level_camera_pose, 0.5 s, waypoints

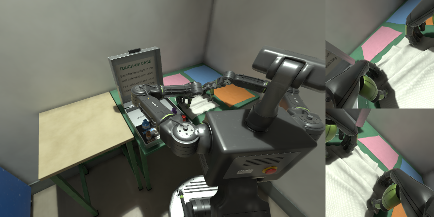R 302 678 858, -1 100 0, -62 -1 78, 47, tips 16 16 124, 21 78 125, 4 77 125, -12 79 122, -27 80 109. L 145 679 775, 0 100 0, 38 0 -92, 43, tips 15 -18 124, 21 -76 125, 4 -76 125, -13 -78 122, -28 -79 109. Base. Camera 1497, 0 68 73, 100 1 0
R575670464499600500438499578047t500500500i500500500m500500500r500500500l500500500 L536670444500600500538500408043t500500500i500500500m500500500r500500500l500500500 B500500500

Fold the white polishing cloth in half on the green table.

R575671464499600500438500578032t500506500i500497500m500499500r500493500l500494500 L536671444500600500538500408039t500494500i500503500m500501500r500507500l500506500
